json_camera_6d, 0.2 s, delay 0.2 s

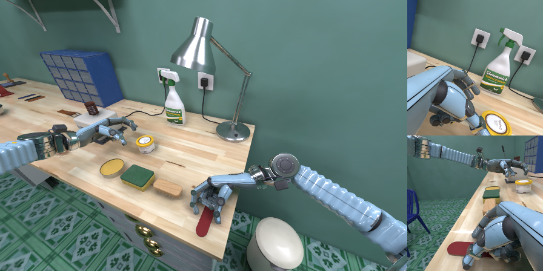R 10 217 414, -28 96 -11, -93 -23 30, 21, tips 17 57 128, 17 120 127, 7 69 81, -10 63 72, -21 60 63. L -303 -5 596, 86 41 31, -2 63 -78, 81, tips 16 -40 127, 26 -138 128, 6 -138 127, -9 -63 72, -21 -60 62. Camera 435, 0 -80 -60
{"right": {"position": [0.010, 0.217, 0.414], "rotation": [-0.261, -0.185, -0.947, -0.925, -0.232, 0.300], "gripper": 0.021, "thumb": [0.017, 0.057, 0.128], "index": [0.017, 0.120, 0.127], "middle": [0.007, 0.069, 0.081], "ring": [-0.010, 0.063, 0.072], "little": [-0.021, 0.060, 0.063]}, "left": {"position": [-0.303, -0.005, 0.596], "rotation": [0.517, -0.658, -0.547, -0.023, 0.628, -0.778], "gripper": 0.081, "thumb": [0.016, -0.040, 0.127], "index": [0.026, -0.138, 0.128], "middle": [0.006, -0.138, 0.127], "ring": [-0.009, -0.063, 0.072], "little": [-0.021, -0.060, 0.062]}}

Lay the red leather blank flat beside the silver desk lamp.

{"right": {"position": [0.011, 0.218, 0.415], "rotation": [-0.263, -0.188, -0.946, -0.925, -0.228, 0.303], "gripper": 0.013, "thumb": [0.016, 0.061, 0.127], "index": [0.016, 0.115, 0.127], "middle": [0.007, 0.068, 0.081], "ring": [-0.009, 0.063, 0.071], "little": [-0.020, 0.060, 0.062]}, "left": {"position": [-0.303, -0.005, 0.597], "rotation": [0.517, -0.659, -0.547, -0.023, 0.628, -0.778], "gripper": 0.082, "thumb": [0.016, -0.040, 0.127], "index": [0.026, -0.138, 0.127], "middle": [0.006, -0.138, 0.127], "ring": [-0.009, -0.063, 0.072], "little": [-0.020, -0.060, 0.062]}}
